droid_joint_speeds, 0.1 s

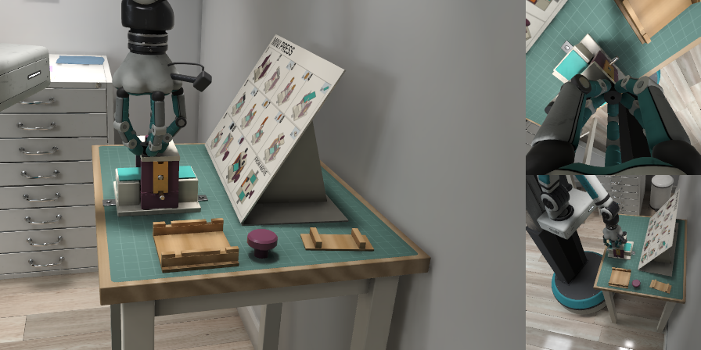R joints -1 6 139 0 35 167, 398 7 123, 0 0 -100, -97 -25 0, 21, tips 0 -19 147, 17 -6 146, 10 15 147, -12 15 147, -18 -7 147. Torso joints 654. Base. Camera 594 -854 411, -1 94 -35, 100 3 7

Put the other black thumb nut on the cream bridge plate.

[-0.01, -0.01, 0.00, -0.02, 0.02, -1.59, 0.86, 0.000, 0.000, 0.000, 0.000, 0.000, 0.000, 0.000, 0.000, 0.000, -0.014, 0.006, -0.004, 0.000, 0.000, 0.000, 0.000, 0.000, 0.000, 0.00]
